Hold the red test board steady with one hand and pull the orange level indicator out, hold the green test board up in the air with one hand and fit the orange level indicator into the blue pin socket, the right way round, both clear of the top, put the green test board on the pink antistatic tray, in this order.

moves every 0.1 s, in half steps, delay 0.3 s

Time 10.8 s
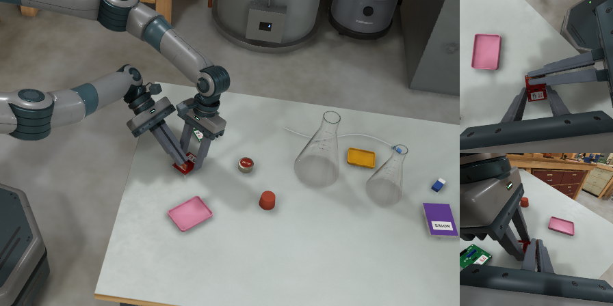C549 R499829531562558447435500424005e410761502 L503836538483596480425500566049e448758603

R496484500
R497484496 L496510500
R499482497 L496506500
R499480497 L496500500
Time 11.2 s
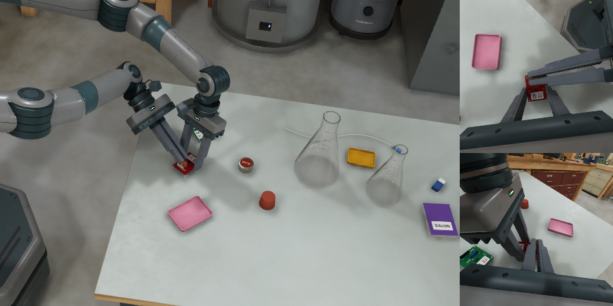C549 R499826532562558447435500424005e411759502 L503836538483596480424501566049e448758603

R498486499
R496490498
hold
hold
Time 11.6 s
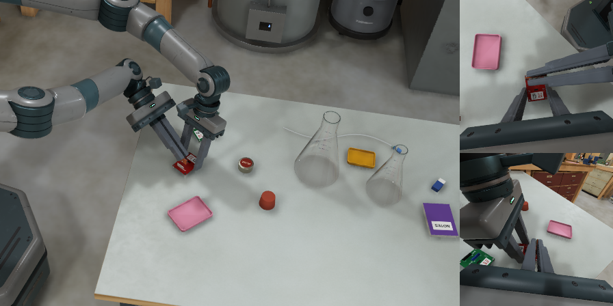C549 R499824531562558447435500424005e411757501 L503836538483596480424500565049e448758604

hold
L496500500503500499514
hold
hold
L498496499500500500500
